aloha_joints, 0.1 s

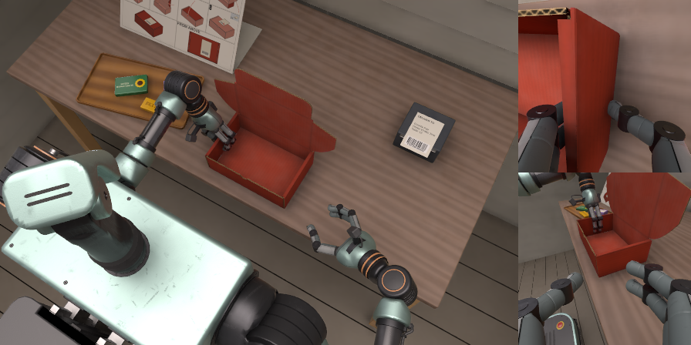R joints -24 37 115 99 -56 11, 378 -163 921, 32 87 -37, 94 -35 0, 48, tips 0 -33 145, 12 32 147, -12 32 147. L joints 11 8 90 30 -99 -85, 476 198 804, 0 -37 -93, -2 93 -37, 4, tips 0 11 142, 12 -11 144, -12 -11 144. Torso joints 751. Base. Camera 15 -281 2030, 32 26 -91, 52 -85 -6
[0.185, 0.139, 1.570, 0.529, -1.736, -1.484, 0.03, 0.000, 0.011, 0.142, 0.012, -0.011, 0.144, -0.012, -0.011, 0.144, -0.418, 0.641, 2.005, 1.727, -0.984, 0.196, 0.38, 0.000, -0.033, 0.145, 0.012, 0.032, 0.147, -0.012, 0.032, 0.147, 0.751, 0.000, 0.000, 0.000]

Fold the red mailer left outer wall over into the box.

[0.293, 0.182, 1.421, 0.563, -1.708, -1.522, 0.00, 0.000, -0.012, 0.130, 0.012, 0.007, 0.136, -0.012, 0.006, 0.136, -0.417, 0.638, 2.001, 1.731, -0.987, 0.188, 0.39, 0.000, -0.034, 0.145, 0.012, 0.033, 0.147, -0.012, 0.033, 0.147, 0.751, 0.000, 0.000, -0.001]
